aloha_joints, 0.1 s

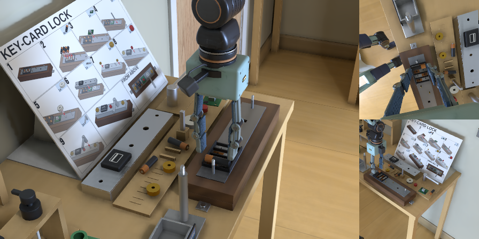R joints 28 24 6 124 -4 32 -97, 390 -153 97, 0 0 -100, 98 -21 0, 50. Torso joints 367. Base. Camera 282 591 668, 19 -80 -56, -98 -21 -3
[0.488, 0.424, 0.098, 2.161, -0.078, 0.563, -1.692, 0.36, 0.367, 0.000, 0.000, 0.000]

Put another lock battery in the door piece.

[0.466, 0.453, 0.099, 2.069, -0.076, 0.627, -1.662, 0.14, 0.367, 0.000, 0.000, 0.000]
